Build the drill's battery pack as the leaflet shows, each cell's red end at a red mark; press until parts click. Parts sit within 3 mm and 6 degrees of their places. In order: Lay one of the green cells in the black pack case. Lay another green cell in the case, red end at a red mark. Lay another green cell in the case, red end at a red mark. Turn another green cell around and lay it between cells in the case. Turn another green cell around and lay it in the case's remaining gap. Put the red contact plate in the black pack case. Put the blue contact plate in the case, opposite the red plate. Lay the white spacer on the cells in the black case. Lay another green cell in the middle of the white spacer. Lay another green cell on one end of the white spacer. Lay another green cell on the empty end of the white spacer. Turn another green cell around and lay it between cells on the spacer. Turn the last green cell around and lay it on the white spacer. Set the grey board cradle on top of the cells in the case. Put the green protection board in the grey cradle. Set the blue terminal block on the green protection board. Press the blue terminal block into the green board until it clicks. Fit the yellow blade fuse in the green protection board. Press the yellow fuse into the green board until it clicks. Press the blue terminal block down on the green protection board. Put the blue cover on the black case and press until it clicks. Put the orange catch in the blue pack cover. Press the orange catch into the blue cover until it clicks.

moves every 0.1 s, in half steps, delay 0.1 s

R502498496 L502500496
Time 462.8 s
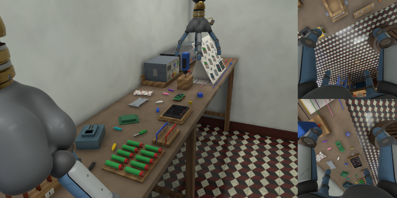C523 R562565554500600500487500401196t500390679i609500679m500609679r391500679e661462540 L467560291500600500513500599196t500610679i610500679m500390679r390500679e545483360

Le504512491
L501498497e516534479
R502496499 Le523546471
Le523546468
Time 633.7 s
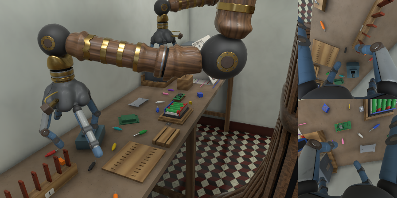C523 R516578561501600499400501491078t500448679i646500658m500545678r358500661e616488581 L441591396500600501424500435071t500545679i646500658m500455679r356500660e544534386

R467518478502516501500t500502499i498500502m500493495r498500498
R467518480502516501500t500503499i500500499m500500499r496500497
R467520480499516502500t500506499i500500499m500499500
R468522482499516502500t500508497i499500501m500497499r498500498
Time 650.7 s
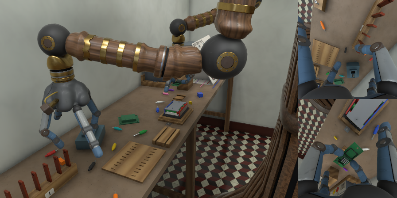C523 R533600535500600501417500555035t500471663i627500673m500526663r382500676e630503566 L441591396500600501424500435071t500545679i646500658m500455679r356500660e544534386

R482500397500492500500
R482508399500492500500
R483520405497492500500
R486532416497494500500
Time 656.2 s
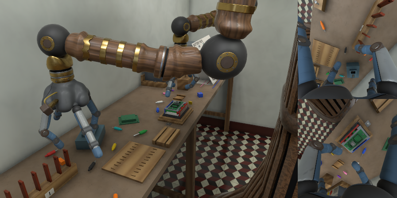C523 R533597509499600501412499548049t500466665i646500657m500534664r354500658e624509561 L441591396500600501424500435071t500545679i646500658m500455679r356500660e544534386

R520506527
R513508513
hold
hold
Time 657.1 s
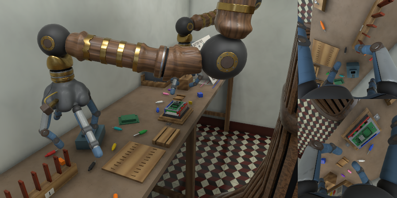C523 R539598518500600500412500548050t500465665i646500657m500535665r354500658e629505565 L441591396500600501424500435071t500545679i646500658m500455679r356500660e544534386

Rt500444516m500552516
Rt500440508m500562507
Rt500457501m500545500
Rt500477497m500526497
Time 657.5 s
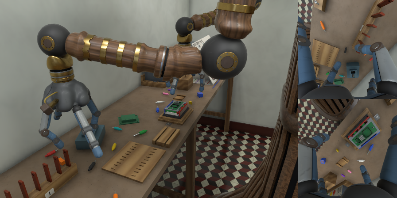C523 R539598518500600500412500548169t500405682i646500657m500593682r354500658e629505565 L441591396500600501424500435071t500545679i646500658m500455679r356500660e544534386

Rt500491498
hold
hold
hold
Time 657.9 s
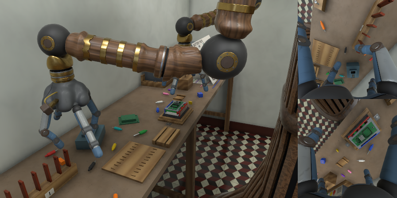C523 R539598518500600500412500548196t500390679i646500657m500609679r354500658e629505565 L441591396500600501424500435071t500545679i646500658m500455679r356500660e544534386

R502500501t500507500m500498500
R505500504t500513500m500492499
R509498508502502501500t500512500m500489500
R511498512502504501500t500509500m500490500
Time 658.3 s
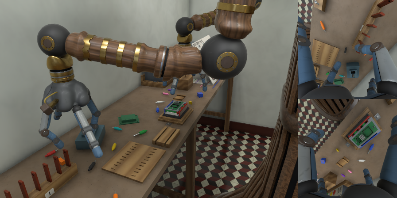C523 R539598518500600500412500548190t500397679i646500657m500606680r354500658e629505565 L441591396500600501424500435071t500545679i646500658m500455679r356500660e544534386

R513498513499506502500t500506500m500489500
R514500514499508502500m500489500
R514500517500508500500t500504500m500490500
R513498519500508500500t500506500m500489500
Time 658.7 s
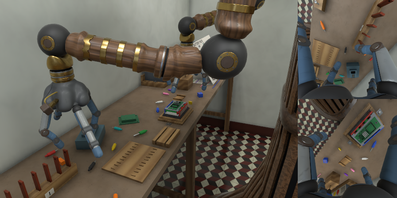C523 R542598522499600500415499552163t500408679i646500657m500590679r354500658e634503565 L441591396500600501424500435071t500545679i646500658m500455679r356500660e544534386

R512498517502508501500t500507500m500489500
R513500516502508501500t500508500m500489500
R516500516500508500500t500507500m500489500
R516498516500510500500t500507500m500489500
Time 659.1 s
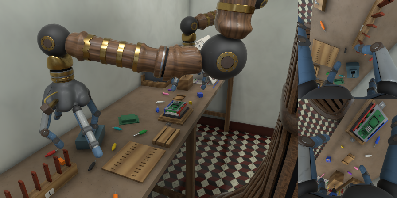C523 R545598526498600501418498557142t500416679i646500657m500578679r354500658e638502566 L441591396500600501424500435071t500545679i646500658m500455679r356500660e544534386

R513498516502510501500t500507500m500489500
R513500516502510501500t500508500m500488500
R514500514500510500500t500508500m500488500
R513498516500510500500t500508500m500488500
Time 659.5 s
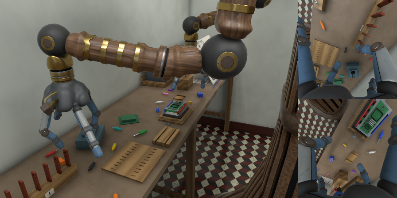C523 R547598530498600501423498563119t500425679i646500657m500564679r354500658e642501565 L441591396500600501424500435071t500545679i646500658m500455679r356500660e544534386

R513498516499510502500t500511500m500487500
R513500516499512502500t500512500m500487500
R514500517502512501500t500512500m500487500
R513498516502512501500t500512500m500487500
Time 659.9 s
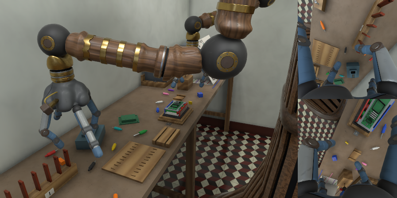C523 R550598534497600501429498570091t500439679i646500657m500549679r354500658e647500564 L441591396500600501424500435071t500545679i646500658m500455679r356500660e544534386

R513498516500512500500t500513500m500487500
R513500516500512500500t500513500m500487500
R513500516502512501500t500513499m500493499e513492503
R514500514502510501500t500513499m500493499e508484512
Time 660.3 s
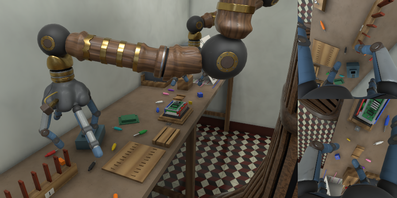C523 R553598538497600501435497576061t500454679i646500657m500535680r354500658e651500563 L441591396500600501424500435071t500545679i646500658m500455679r356500660e544534386

R514500514500510500500t500513500e506482515
R513502516500512500500t500500499m500497499e507484514
R513502516499512502500t500502499i497500503m500493498r502500502e511490506
R513500516499512502500t500504500i500500501m501500500r500500499e514494499
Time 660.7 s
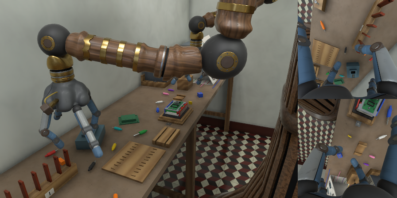C523 R555599541497600502441497581044t500466679i646500657m500530679r354500658e653496566 L441591396500600501424500435071t500545679i646500658m500455679r356500660e544534386

R516500516502512501500t500503500m500498499r500500499e512492502
R514502514502512501500t500505499i495500504m500496498r502500502e506486508
R513504516500512500500t500502501i500500499m500502501r497500497e503484513
R513504516500512500500t500501500i502500498m500499500r496500496e503486513
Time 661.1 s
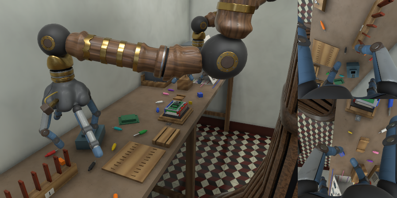C523 R558599545496600502450496587037t500469678i641500662m500526677r359500662e656494566 L441591396500600501424500435071t500545679i646500658m500455679r356500660e544534386

R511504515499512502500t500503499i503500497m500496499r499500499e509492505
R511504515499510502500t500501500i506500495m500503501r497500497e513496497
R514504514502510501500t500500501i503500497r497500497e510494500
R514504514502512501500m500505502r495500496e505488507
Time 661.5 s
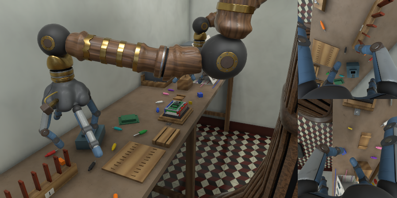C523 R561601549496600502458496591036t500471678i641500662m500526677r360500663e658492567 L441591396500600501424500435071t500545679i646500658m500455679r356500660e544534386

R511506515499512502500i504500497r497500497e501486511
R511510515500510500500e500488510
R511512512502510501500r495500496e503494503
R510510510502510501500r497500497e507500495
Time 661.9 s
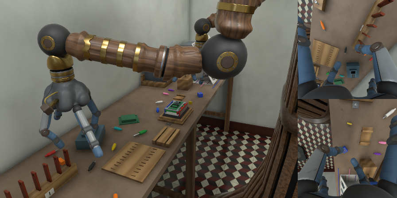C523 R563603553495600503466496594040t500470679i645500658m500530679r361500663e659489569 L441591396500600501424500435071t500545679i646500658m500455679r356500660e544534386

R510512510499508502500r497500497e508506491
R509514508499508502500r495500496e506508492
R509516508500508500500r491500492e500502500
R508516506502508501500r491500492e493496505
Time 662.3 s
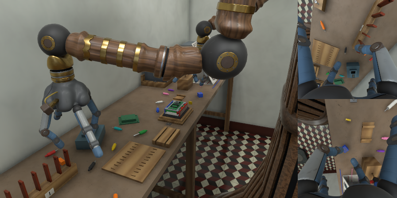C523 R565606555494600502472496596040t500470679i646500658m500530679r361500664e661490568 L441591396500600501424500435071t500545679i646500658m500455679r356500660e544534386

R506516505502508501500r495500496e491494508
R505518504500508500500e490498510
R503518503499506502500e493504502
R503516503500506503500e497508495
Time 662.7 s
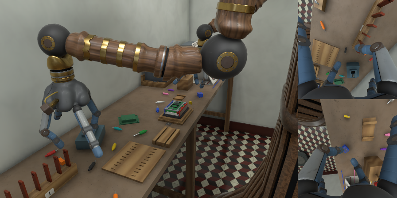C523 R566610557494600503478496598040t500470679i646500658m500530679r354500657e660489569 L441591396500600501424500435071t500545679i646500658m500455679r356500660e544534386

R503514500e498508493
R503510497500502500500
R501506498500502500500
hold
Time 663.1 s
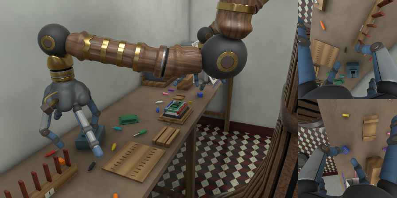C523 R566614557494600503481496598040t500470679i646500658m500530679r354500657e660490568 L441591396500600501424500435071t500545679i646500658m500455679r356500660e544534386

R501500498
hold
hold
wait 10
R503508497500502500500
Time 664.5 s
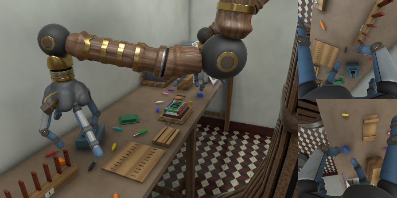C523 R566614557493600503482496598040t500470679i646500658m500530679r354500657e660491567 L441591396500600501424500435071t500545679i646500658m500455679r356500660e544534386

R507518495500504500500
R507526495500506500500
R507530495
R505528497501502498500
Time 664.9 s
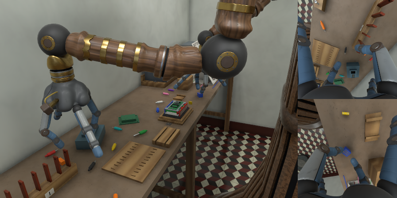C523 R567619557494600503485496599040t500470679i646500658m500530679r354500657e660493566 L441591396500600501424500435071t500545679i646500658m500455679r356500660e544534386

R504522498
R501516498
R500508497
R500502497
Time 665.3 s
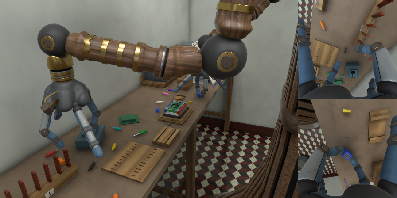C523 R568624557495600503485496599040t500470679i646500658m500530679r354500657e658495564 L441591396500600501424500435071t500545679i646500658m500455679r356500660e544534386

hold
Rt500503500m500497500
R501498498t500509500m500492500
Rt500505500m500496500r501500501
Rt500505498i498500502m500493497r503500502
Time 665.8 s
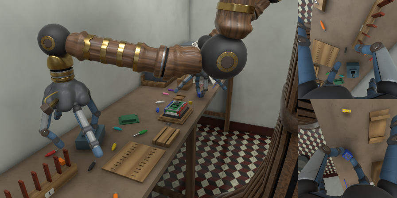C523 R568624557494600503485496599031t500475679i646500658m500526679r354500657e658496564 L441591396500600501424500435071t500545679i646500658m500455679r356500660e544534386

Rt500502500i501500500m500497500r501500500
Rt500504500m500496500
Rt500502499i499500500m500498499r499500499
Rt500506496i496500503m500490494r502500502
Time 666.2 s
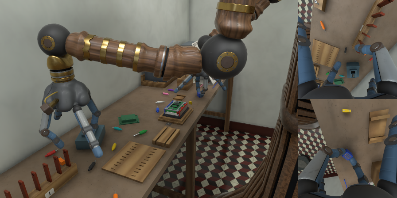C523 R568624557494600503485496599026t500478679i646500657m500523679r356500658e658496564 L441591396500600501424500435071t500545679i646500658m500455679r356500660e544534386

Rt500510493i493500506m500484490r505500504
Ri493500505r508500506
Rt500510495i494500505r508500506
Ri495500503m500486493r508500506
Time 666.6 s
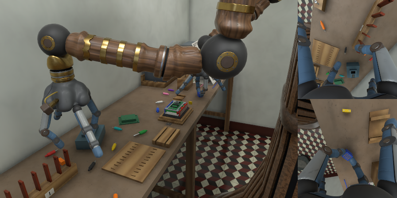C523 R568624557494600503485496599023t500479677i634500668m500521677r361500662e658496564 L441591396500600501424500435071t500545679i646500658m500455679r356500660e544534386

Ri498500501r508500505
Ri498500501r508500505
Ri494500504r508500505
R501496498
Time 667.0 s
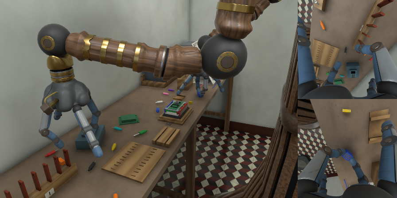C523 R568624557494600503485496599023t500479678i630500670m500521677r370500668e658496564 L441591396500600501424500435071t500545679i646500658m500455679r356500660e544534386

R501484498i494500503r506500504
R500468497i498500501r506500503
R493440489500492500500i499500500r506500503
R485416477500482500500i497500501r506500503e502460535
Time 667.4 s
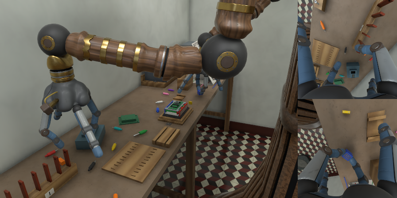C523 R568619557494600503484496599023t500479678i624500674m500521677r377500673e659494564 L441591396500600501424500435071t500545679i646500658m500455679r356500660e544534386

R472418459500476500500e481466539
R459434437498472499500i496500502r504500502
R447454423498466499500t500510495i495500502r503500502
R444470417500464500500
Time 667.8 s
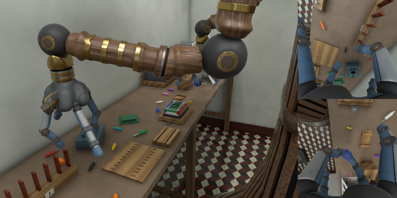C523 R560603546494600502465496594023t500479678i620500675m500521677r382500675e657488571 L441591396500600500424500435071t500545679i646500658m500455679r356500660e544534386

R441480415500464500500
R442486413501462498500
R442492413501460498500e401522509
R442496413500462500500e399522502
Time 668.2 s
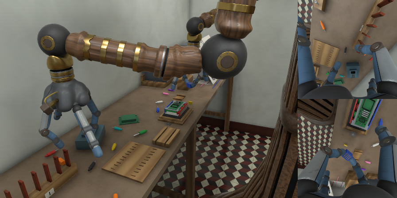C523 R547599528494600501440496580023t500479678i616500677m500521677r384500677e640492575 L441591396500600500424500435071t500545679i646500658m500455679r356500660e544534386

R441500415499464502500
R441502415499466502500
R445508418499470502500
R449512424499474502500
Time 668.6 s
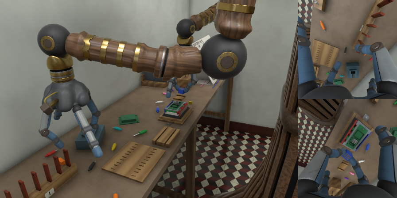C523 R534600509494600499420496561023t500479678i616500677m500521677r384500677e618498573 L441591396500600500424500435071t500545679i646500658m500455679r356500660e544534386

R460518438500480503500
R471520453500488503500
R483518473499494502500
R493514489500496500500
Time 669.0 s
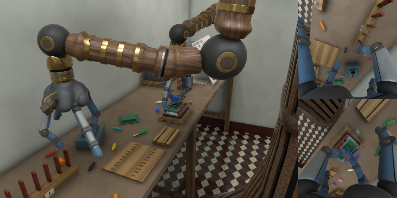C523 R526604497494600498413496550023t500479678i616500677m500521677r384500677e605504566 L441591396500600501424500435071t500545679i646500658m500455679r356500660e544534386

R498508496
hold
hold
hold
hold
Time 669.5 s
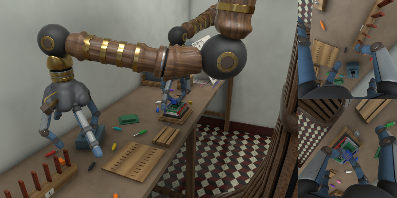C523 R525605496494600498413496549023t500479678i616500677m500521677r384500677e603505565 L441591396500600501424500435071t500545679i646500658m500455679r356500660e544534386

hold
hold
R503500500
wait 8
R503504500498498499500
R503510500497498497500
R500512500495498496500
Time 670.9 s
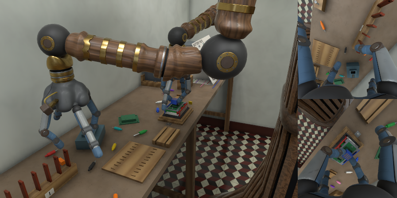C523 R525606496495600497412497548023t500479678i616500677m500521677r384500677e603505565 L441591396500600501424500435071t500545679i646500658m500455679r356500660e544534386

R501512498
R503510500497500500500e494498501
R503506500
R502502501500500500500
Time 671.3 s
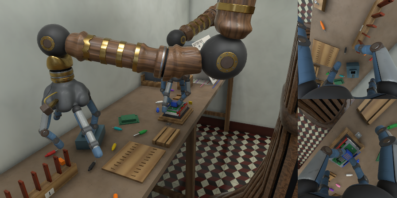C523 R525609496496600495412499547023t500479678i616500677m500521677r384500677e602505565 L441591396500600501424500435071t500545679i646500658m500455679r356500660e544534386

R501502498
R501500498
hold
hold
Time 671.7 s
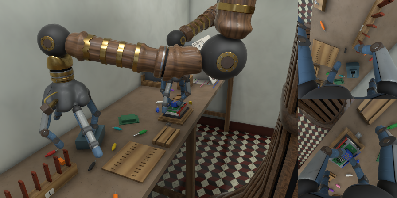C523 R525610496497600495412499547023t500479678i616500677m500521677r384500677e602505565 L441591396500600501424500435071t500545679i646500658m500455679r356500660e544534386

hold
Rt500505497m500493497
Rt500500501m500499500
Rt500499500m500501500
Rt500499500m500502500
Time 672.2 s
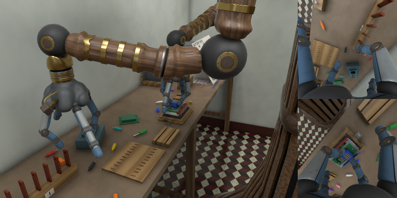C523 R525609496496600495412499547025t500478679i616500677m500522678r384500677e602505565 L441591396500600501424500435071t500545679i646500658m500455679r356500660e544534386

Rt500498499m500502499
Rt500497499m500503499
Rt500496500m500504500
Rt500496500i510500495r490500495
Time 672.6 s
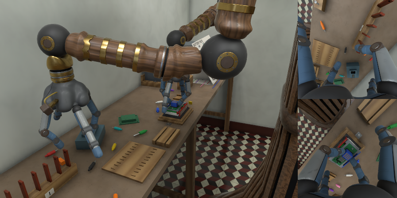C523 R525610496497600495412499547030t500475678i616500677m500524677r384500677e602505565 L441591396500600501424500435071t500545679i646500658m500455679r356500660e544534386

Rt500497501i517500491m500503502r481500489
Rt500498501i517500490m500503502r480500488
Ri516500489r481500487
Rt500499500i514500489r487500491
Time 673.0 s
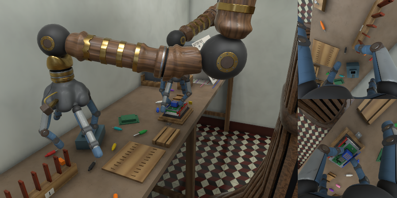C523 R525610496496600495412499547038t500471679i632500668m500528679r366500667e602505565 L441591396500600501424500435071t500545679i646500658m500455679r356500660e544534386

Ri511500492m500501500r491500493
Ri507500495
Ri503500497
R501494498501500498500r499500499
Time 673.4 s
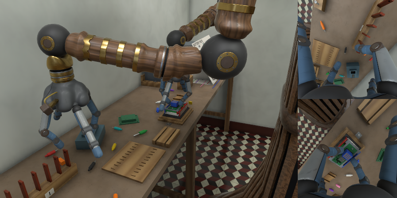C523 R525610496497600495412499547039t500471679i645500658m500529679r355500658e602505565 L441591396500600501424500435071t500545679i646500658m500455679r356500660e544534386

R501484498505500497500i501500499
R501478498508500496500i505500496
R501476498507500495500i505500496
R501482498505500497500
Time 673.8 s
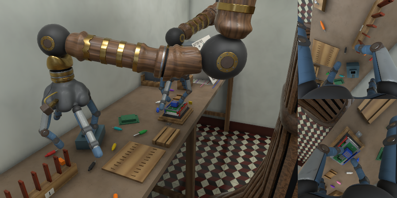C523 R525606496499600499412500547040t500471679i645500659m500530679r354500658e600504564 L441591396500600501424500435071t500545679i646500658m500455679r356500660e544534386

hold
hold
hold
Rt500504500i501500499m500495500
hold
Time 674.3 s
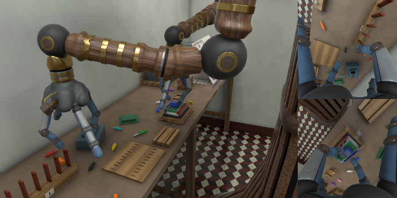C523 R525605496500600500412500547040t500471679i645500659m500530679r354500658e598504564 L441591396500600501424500435071t500545679i646500658m500455679r356500660e544534386

Rt500504500m500495500
Rt500504500m500494499
Rt500504500m500495500
Rt500504500m500495500
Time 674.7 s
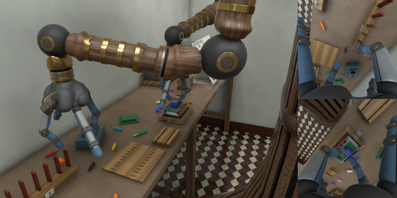C523 R525605496500600500412500547028t500476679i644500659m500523679r354500658e598504564 L441591396500600501424500435071t500545679i646500658m500455679r356500660e544534386

Rt500504500m500495500
Rt500504500m500495500
Rt500504500m500495500
Rt500504500m500495500
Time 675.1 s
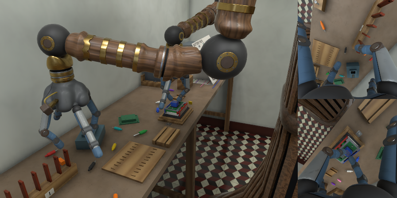C523 R525605496500600500412500547017t500481679i644500659m500518679r354500658e598504564 L441591396500600501424500435071t500545679i646500658m500455679r356500660e544534386

Rt500504500m500494499
Rt500505500m500494499
Rt500505500m500494500
Rt500505500m500495500
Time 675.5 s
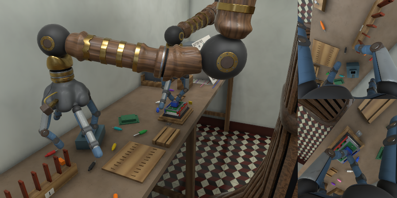C523 R525605496500600500412500547006t500486679i644500659m500511679r354500658e598504564 L441591396500600501424500435071t500545679i646500658m500455679r356500660e544534386

Rt500505500m500495500
Rt500505500
R501502498t500503498m500495497
R501508498t500514491i499500501m500478486r504500504
